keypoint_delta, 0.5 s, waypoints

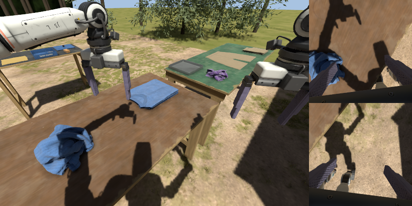R 325 285 302, 0 100 0, 98 0 -20, 128. L -170 285 435, 0 100 0, 98 0 -20, 128. Base. Head 12 37. Camera 1382, 0 61 80, 100 0 0

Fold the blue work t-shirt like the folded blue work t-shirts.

R500499499500501500500501500 L500499499500501500500501500 B584500501 E500500
